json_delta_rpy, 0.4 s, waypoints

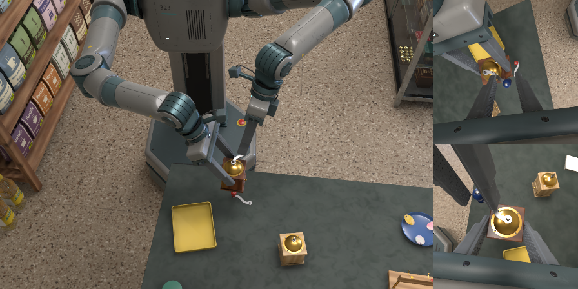R 708 188 182, 6 50 -87, 99 -12 0, 65. L 663 223 238, 24 -25 -94, -94 17 -29, 38. Camera 1393 226 1201, -60 -6 -80, -6 100 -3

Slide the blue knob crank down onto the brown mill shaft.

{"right": {"position": {"x": 0.0, "y": -0.4, "z": 0.9}, "grip": 0.43}, "left": {"position": {"x": -0.6, "y": 0.0, "z": 3.8}, "rotation": {"roll": 0.1, "pitch": 0.1, "yaw": -0.1}, "grip": 0.31}}
